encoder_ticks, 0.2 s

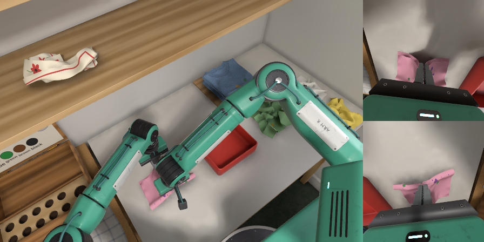R joints 117 -11 -112 94 107 -64 97, 463 181 67, 17 1 -99, 0 100 0, 2. L joints 94 41 -93 101 97 -92 -119, 572 186 66, -9 0 -100, 1 -100 0, 3. Torso joints 474. Base. Camera 134 279 938, 52 -26 -81, -53 -84 -7
3383,1927,771,3115,3266,1318,3154,2,3117,2510,995,3198,3151,1000,693,3,474,0,0,2048

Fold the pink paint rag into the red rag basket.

3405,1939,798,3111,3291,1291,3130,0,3144,2509,1010,3193,3178,973,699,1,474,0,0,2048
